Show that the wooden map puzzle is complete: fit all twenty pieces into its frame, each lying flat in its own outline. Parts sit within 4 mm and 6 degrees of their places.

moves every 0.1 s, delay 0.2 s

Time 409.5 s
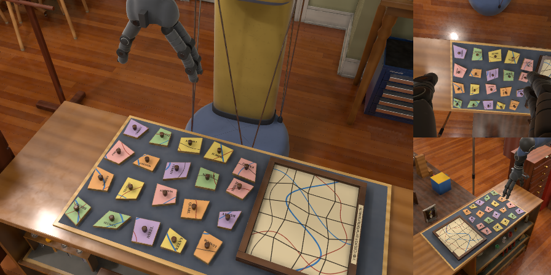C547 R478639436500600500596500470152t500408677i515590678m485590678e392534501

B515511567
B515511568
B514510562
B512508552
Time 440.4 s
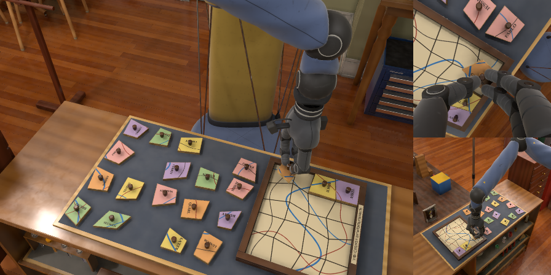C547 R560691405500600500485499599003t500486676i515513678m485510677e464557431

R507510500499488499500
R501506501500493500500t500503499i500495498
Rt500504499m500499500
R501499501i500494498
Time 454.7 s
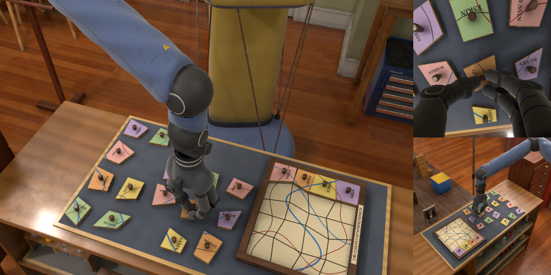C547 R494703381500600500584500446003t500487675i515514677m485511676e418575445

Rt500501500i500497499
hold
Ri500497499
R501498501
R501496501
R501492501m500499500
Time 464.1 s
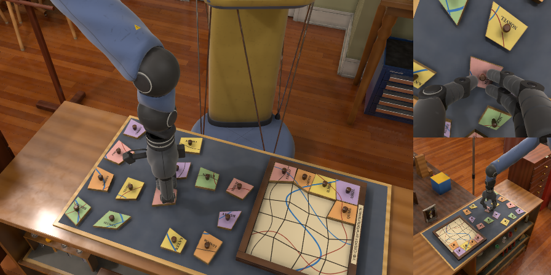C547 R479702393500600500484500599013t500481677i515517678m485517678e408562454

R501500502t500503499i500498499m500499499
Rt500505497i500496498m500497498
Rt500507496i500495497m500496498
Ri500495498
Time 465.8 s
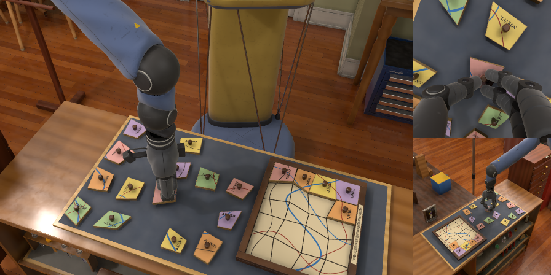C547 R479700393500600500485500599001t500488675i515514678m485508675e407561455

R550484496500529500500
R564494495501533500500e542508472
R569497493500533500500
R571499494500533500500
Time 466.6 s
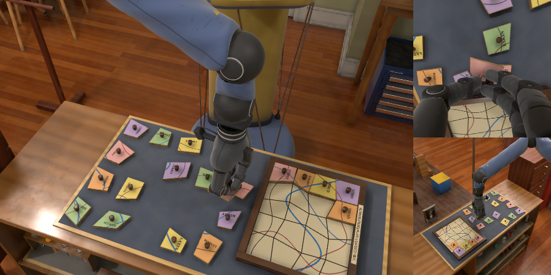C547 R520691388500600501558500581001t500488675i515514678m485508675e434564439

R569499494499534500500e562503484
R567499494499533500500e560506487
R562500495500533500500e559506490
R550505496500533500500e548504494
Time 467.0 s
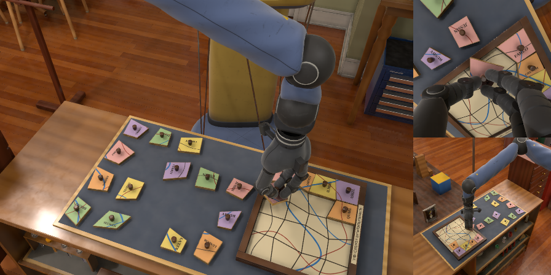C547 R548691385500600500590500544001t500488675i515514678m485508675e459566431

R538508497499532500500e536510496
R521510499499526499500e517518497
R507510500499518499500
R500506500499509500500
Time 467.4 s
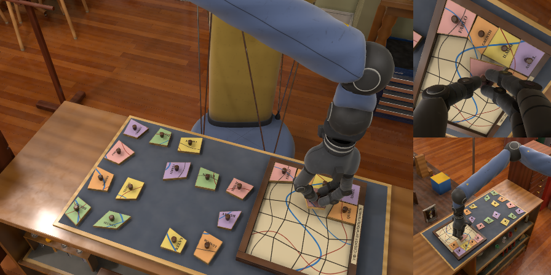C547 R570693383499600501600501498001t500488675i515514678m485508675e480569428

R500502501499503500500
hold
hold
R500499502500498500500
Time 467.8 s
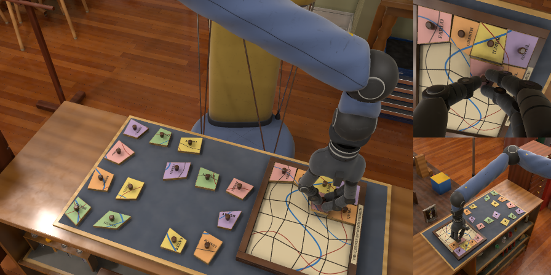C547 R572696382500600500598500481001t500488675i515514678m485508675e481573427

R499500502500497500500
R499500502
R500501501500499500500t500504499i500492497
R501503501
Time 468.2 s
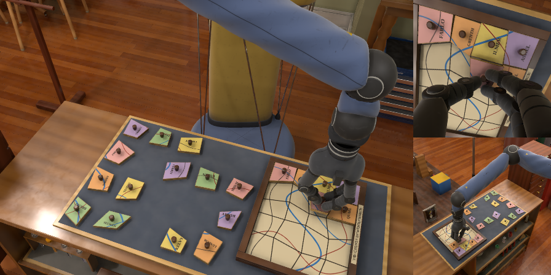C547 R572696383500600500599500483001t500488675i515514678m485508675e480573427

R501506501
R502505502500499500500
R503502503
R502501502500499500500
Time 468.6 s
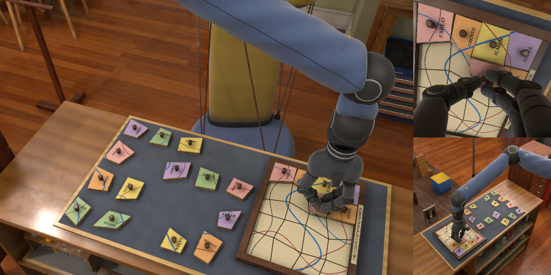C547 R571698383500600500599500484001t500488676i515514678m485508675e480574427

R501502502t500504499m500500501
Ri500493498
Rm500501501
R501499501t500503499i500494498
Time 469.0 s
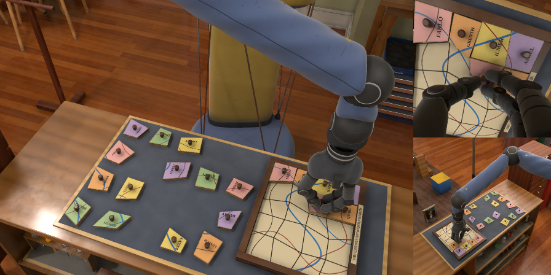C547 R572700383500600500599500486001t500487676i515514678m485508676e481575427

Rt500502499
Rt500501499i500496498m500501500
Rt500501500i500499500
Rt500499500i500501500
Rt500498500i500502500m500502500
Rt500497500i500504500m500503500
Rt500496500i500505500m500505500
Rt500493500i500505500m500507501
Rt500493500i500503500m500506501
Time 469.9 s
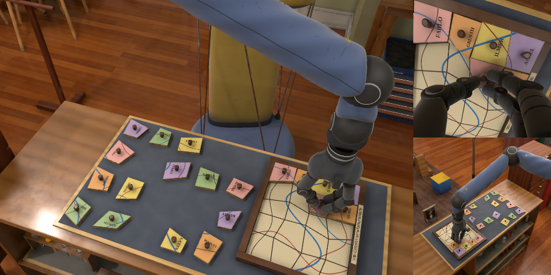C547 R572700383500600500599500486006t500485676i515517678m485511676e481575427

Rt500494501m500505501
Rt500496501m500503501
R501498501t500497501
R501494501t500500499i500499500m500500501
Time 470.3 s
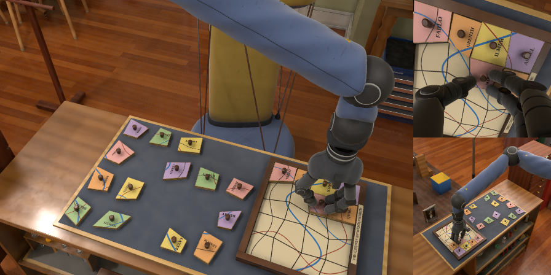C547 R572700383500600500599500486018t500479676i515520678m485518677e481575427

R499489501t500505498i500497499m500497499
R492483500t500503500i500499500m500501500
R481481499500501500500t500502500i500499499m500498499
R463485497500502500500t500500501i500498500m500500501e468489504
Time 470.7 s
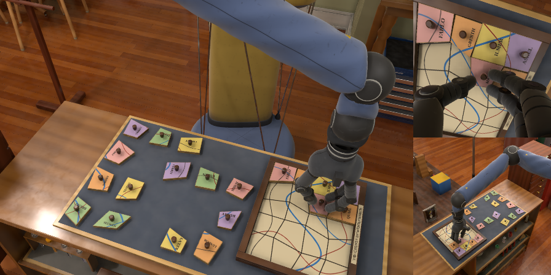C547 R571697383500600500599500486016t500479675i515519678m485518678e480574427

R447492496500503500500t500501500i500499500m500499500e457492506
R437497495500503500500t500504498i500497499m500496499e450497508
R433499495500503500500t500501500i500501500m500499500e446498511
R433499495500503500500t500503499i500498499m500497499
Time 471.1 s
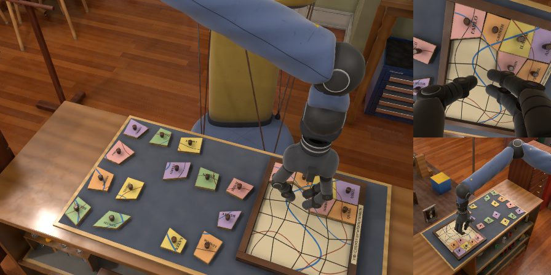C547 R554692382500600500598500482015t500480676i515518677m485517678e467569429

R433498495500503501500t500498501i500501501m500501500
R433498495500503501500t500502499i500498500m500498499e452500516
R433499495500503501500t500505498i500496499m500496499e453499518
R433499495501503500500e456498519
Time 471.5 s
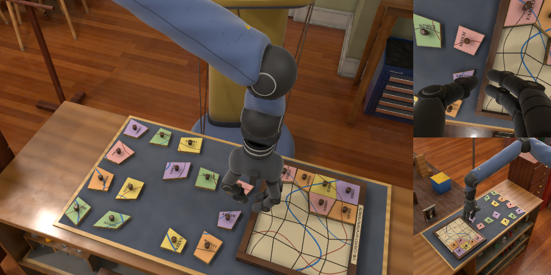C547 R525692379500600499598500479012t500482676i515517677m485515677e444568435

R433499495501504500500t500504499
R433498494500504501500t500496503i500503502m500505502
R433498495500503501500e462502521
R433498495500503501500e464500522
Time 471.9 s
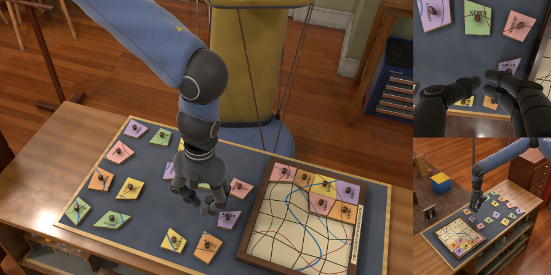C547 R497693377501600500596499473003t500487674i515513676m485512676e424566443

R433498495500503501500m500502500e468500521
R435499495500503501500t500499500e471502520
R440498495500503500500e474502519
R450501496500503501500
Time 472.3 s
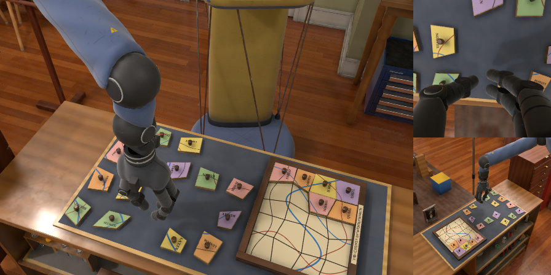C547 R468693375500600500595500470012t500482677i515517678m485517678e408566453

R462504498499503501500
R477506499
R487506500500502501500
R496503500
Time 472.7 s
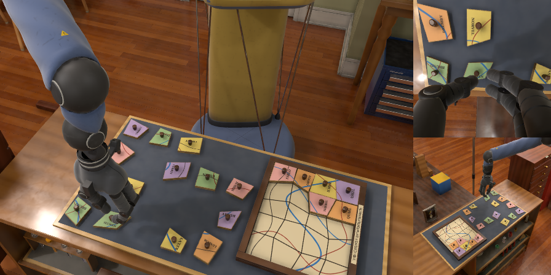C547 R448694373500600500594500465013t500482677i515517678m485517678e398567460

hold
hold
hold
hold
hold
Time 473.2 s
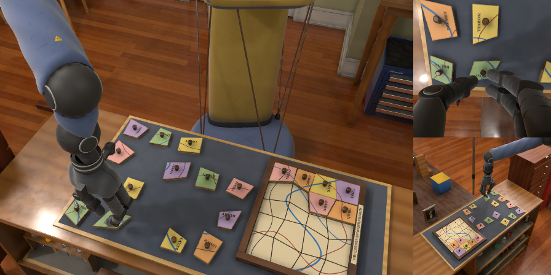C547 R446696373500600500593500464013t500482677i515517678m485517678e397568461

R502498501
hold
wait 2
R501503501
R500508501499500499500
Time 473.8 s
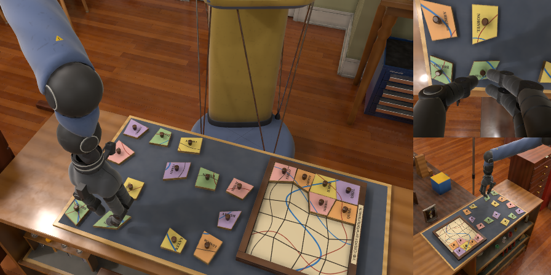C547 R446696373500600500593500464013t500482677i515517678m485517678e398568461

R500512501
R500513501
R501510501
R502505501t500504500i500495500m500496500e503503497
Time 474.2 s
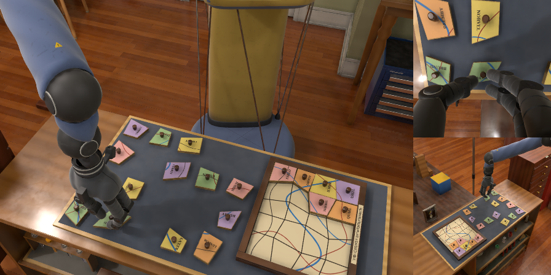C547 R446700373501600500593499464013t500482677i515517678m485517678e397570461

R502501501t500505500
Rt500504500m500496500
Rt500503499i500497499
Rt500506497i500495497m500497498
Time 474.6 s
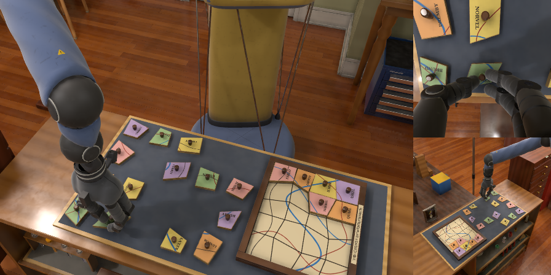C547 R446703373501600499593499464007t500485677i515514679m485514678e398571460

Ri500494497m500497498
Rt500504498i500495498m500498499
Rt500505498i500493498m500498500
Rt500506498m500497500
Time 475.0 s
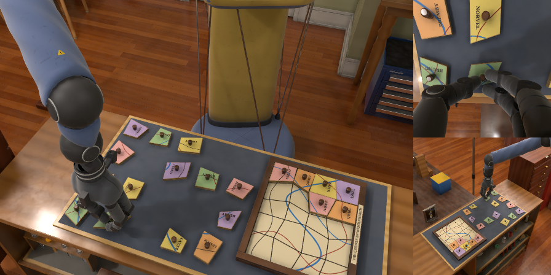C547 R446703373501600500593499464003t500487676i515514678m485511676e398572460

hold
hold
R501497501t500505498m500501500
R501496501t500504499i500494498
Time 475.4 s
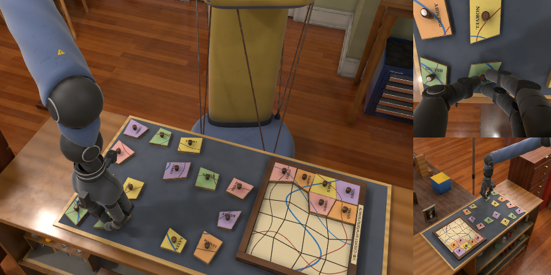C547 R446703373501600499593499464001t500487676i515514678m485508676e398572460

R501492501t500503499i500495498
R501487501500499500500t500502499m500502500
R504477502500496500500t500502499
R512471503500492501500i500496499m500502501
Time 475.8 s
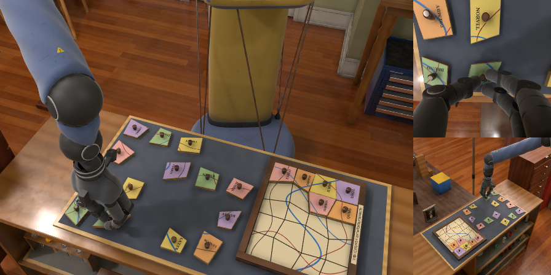C547 R446701373501600499593499464002t500487676i515514678m485509676e397571461

R531475505500487501500i500495498m500501501e514485491
R551484507500482500500t500504498i500494498m500500501e522489484
R562492509501480500500t500504499m500499500e527494480
R565497510501480500500e532497477
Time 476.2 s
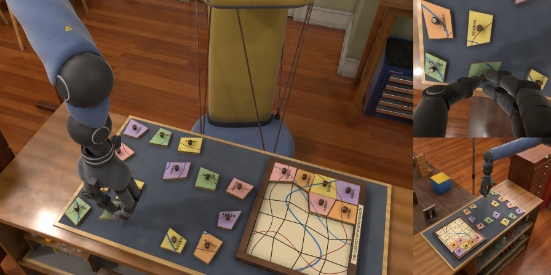C547 R455692374500600499598499478003t500486676i515514678m485511677e399565460

R565499511500480500500t500503499i500495498e534498477
R565498510500480500500e535497478
R565498511500479500500t500502499i500496499m500501500e537498478
R566498510500479500500e539500478
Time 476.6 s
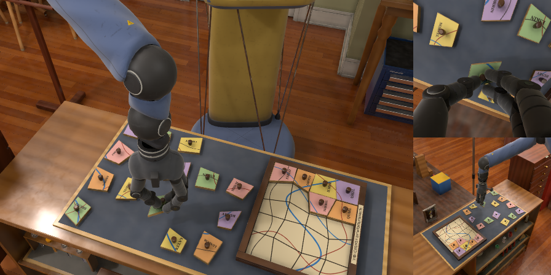C547 R481691378500600500600500507003t500487676i515514678m485511677e411562452

R566498510500480500500t500501499e541499479
R566498510500480499500e544497480
R566499511500480499500
R565499511500480500500t500503499
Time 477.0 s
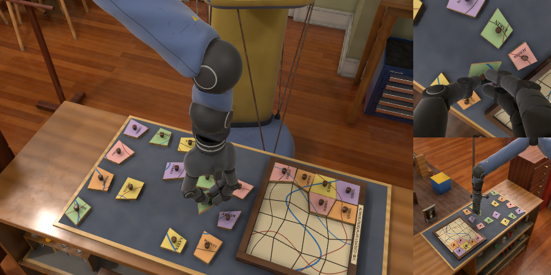C547 R509691381500600500593500536004t500486676i515513679m485511677e428560442

R565499510500480500500t500505499i500495498m500499500
R565499510500480499500e552499485
R564499511500480499500
R561499510500479500500t500503499
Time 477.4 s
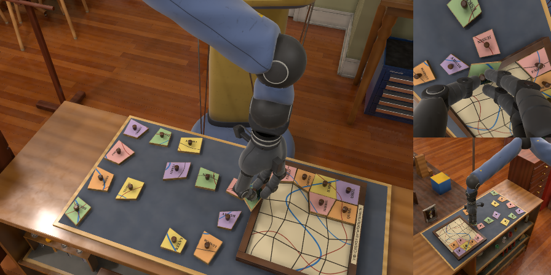C547 R536691385500600500578500562003t500486676i515513678m485511677e448559435

R551504508500480500500t500502499i500496498
R538508507499481499500t500501499m500501500
R520511504499484499500i500497499
R507510502500489500500m500502500e512504498
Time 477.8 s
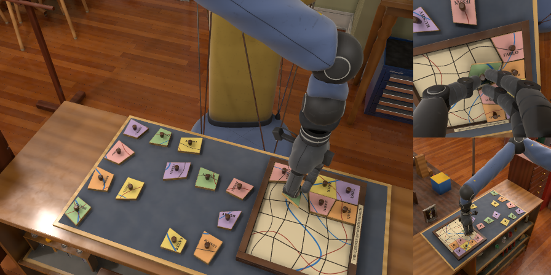C547 R559692388499600500557500582003t500486677i515514678m485511677e469559430

R501505501500494500500i500496499m500501500
Rt500504499i500495498m500499500
Ri500494498
R501499501
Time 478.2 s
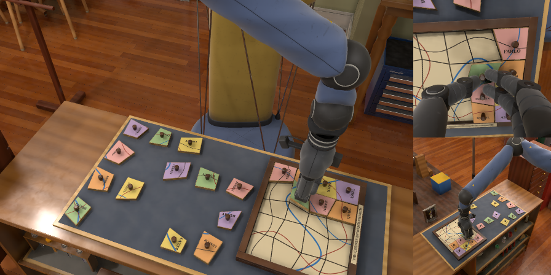C547 R562696389500600500545500589004t500486676i515513678m485512677e475560429

hold
Rt500503499i500495498
Rt500502499i500496498
R500499501m500501500
Ri500496499
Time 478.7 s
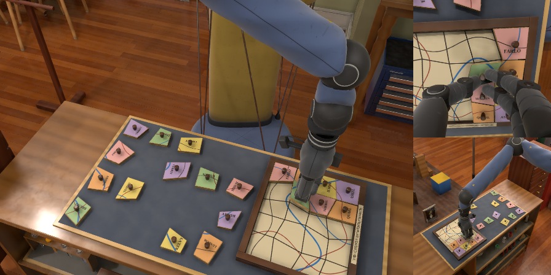C547 R563696389500600500545500589003t500486677i515513678m485511677e475560429

Rt500502499
hold
Ri500495498
R502499501500499500500
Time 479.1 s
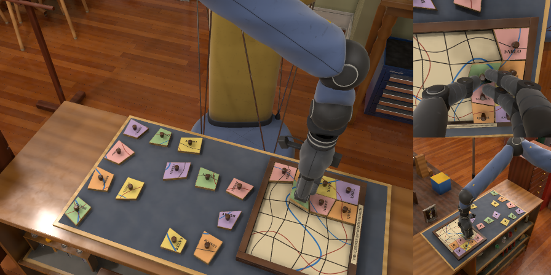C547 R562696389500600500545500589004t500486676i515514679m485511677e475560429

R503500502500497500500t500503499
R503500502500497500500
R502500502m500499500
R501502501
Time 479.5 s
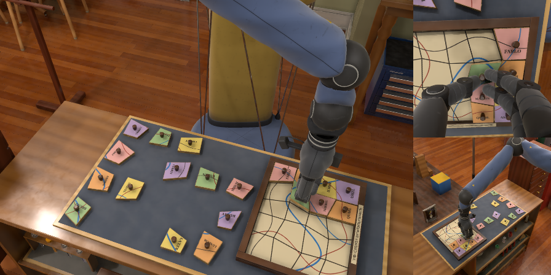C547 R563696389500600500543500590004t500486676i515513678m485512677e475560429

R500505501
R501505502
R502503503
R503502503
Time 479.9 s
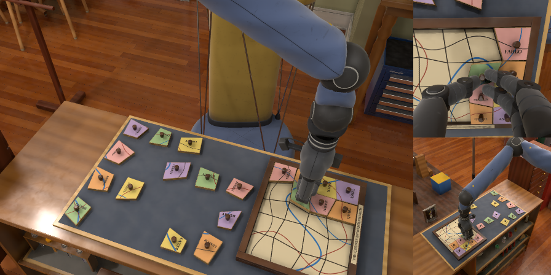C547 R563698389500600500542500591003t500486676i515513678m485511677e475561429

R502502502i500496499m500501500
Rt500501499i500498499
R501500501500499500500t500499500i500499500m500499500
Rt500498500i500501500m500501500
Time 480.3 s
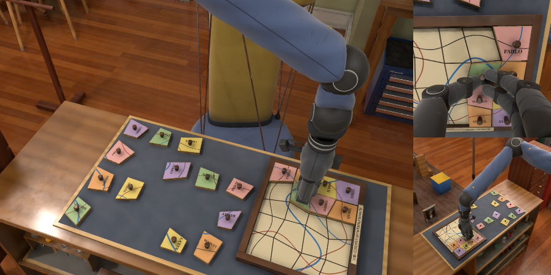C547 R563699390500600500542500591003t500486676i515513678m485511677e476562429

Rt500497500i500503500m500503500
Rt500496500i500505500m500505500
Rt500495500i500506500m500506500
Rt500495500i500505500m500505501
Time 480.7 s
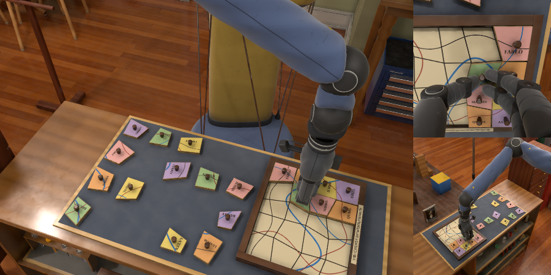C547 R564700390500600500541500591006t500484676i515514678m485512677e476562429

Rt500496500i500504500m500504501
R501496501t500497501
R501491501i500501500
R496486502499501500500t500500501i500499500
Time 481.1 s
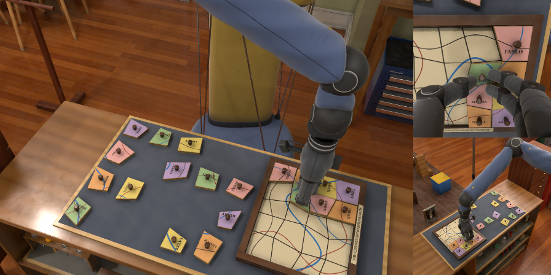C547 R564700390500600500541500591017t500479676i515520678m485518678e476562429

R487481504500502500500t500502500
R472483508500504500500t500503499m500499500e472487506
R456489513500506500500t500506498i500496499m500496499
R443496517500507501500t500503499i500498500m500499500
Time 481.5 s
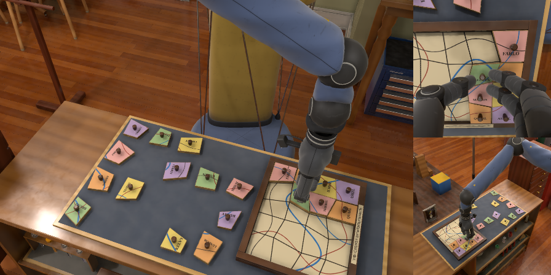C547 R561695390500600500543500591019t500478677i515520678m485519678e472559430

R438498517501507500500t500505499i500496499m500497499
R437499518501507500500t500498500i500501500m500501500e441498517
R437499518501507501500t500499501i500499500e442496520
R438498518500507501500i500500501m500501501e445498522
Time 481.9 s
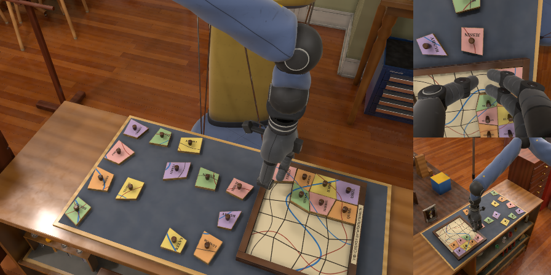C547 R539692396500600499551500586012t500483676i515517678m485517678e451556435

R438499518500507501500e443501525
R438499518501507501500e445501527
R439499517501507500500e448502529
R446500515501507500500e456503527
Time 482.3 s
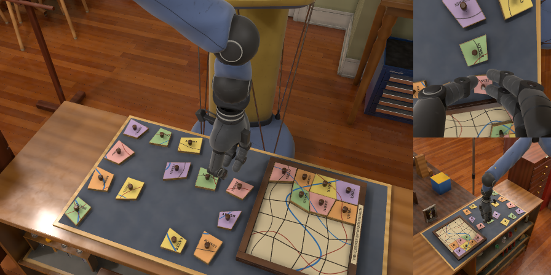C547 R513692404500600499559501581013t500481677i515517678m485517678e427554445

R456503513500507501500
R471506509500506501500
R483507505500505501500
R492505503
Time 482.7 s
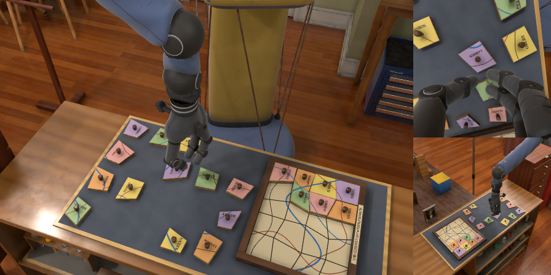C547 R490693410501600500567500574013t500481677i515517679m485517678e407555456

R498502502
hold
hold
hold
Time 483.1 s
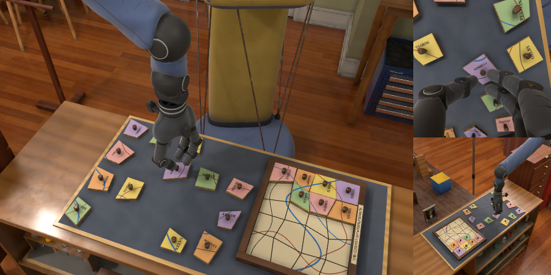C547 R485696411500600500570500571013t500481677i515517679m485517678e403557459

hold
R501498500
hold
R502498501
R502498501
hold
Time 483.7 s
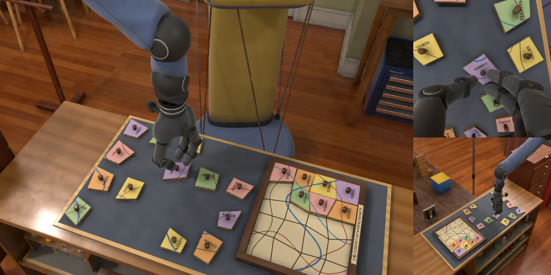C547 R485696411500600500570500571013t500481677i515517679m485517678e403557459

hold
R500504501
R500510500501500500500
R500514500
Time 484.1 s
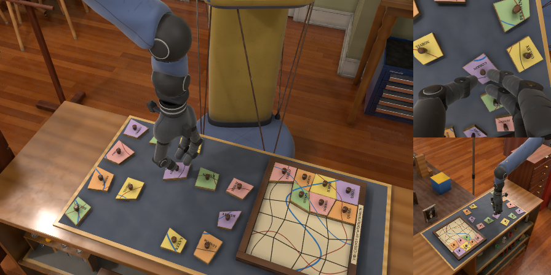C547 R485696411500600500570500571013t500482677i515517679m485517678e403557458

R501514501e497518498
R501510502e494521500
R501506501t500505500i500495500m500495500e494517501
Rt500503499i500497499m500498499
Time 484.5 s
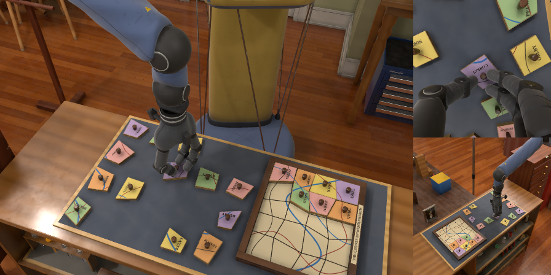C547 R485702411500600501570499571013t500482677i515517679m485517678e404561457

Rt500506498i500495498m500496498
R501500501t500507497i500493497m500495498
Rt500507497i500493497m500495498
Rt500507497i500493497m500495498
